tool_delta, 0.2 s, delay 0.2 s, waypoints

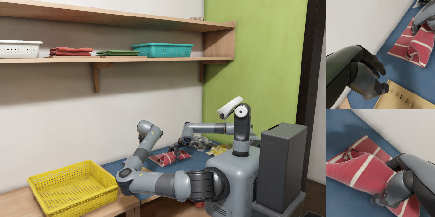R 65 644 1465, -3 100 4, -58 -5 81, 45, tips 16 23 125, 27 80 126, 6 89 124, -17 96 122. L -104 531 1319, -2 100 9, 14 9 -99, 19, tips 17 -29 124, 25 -64 125, 6 -64 124, -14 -64 121. Base. Camera 663, 0 20 98, 100 2 0

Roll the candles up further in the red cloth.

R500492501501500499477t500505497i499486497m500480500r500499499 L500498501500500500501t500500500i500499500m500500500r500500500 B500500500
